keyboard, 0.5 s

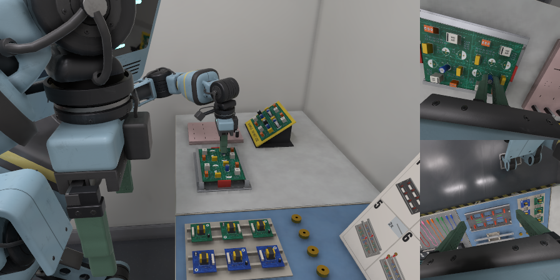R -99 224 250, 0 100 0, -10 0 100, 110. L 49 516 920, 1 100 -1, -10 1 100, 11. Base. Camera 570, 0 47 88, 100 -1 0

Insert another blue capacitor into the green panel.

L> a2 f4 s2 x5
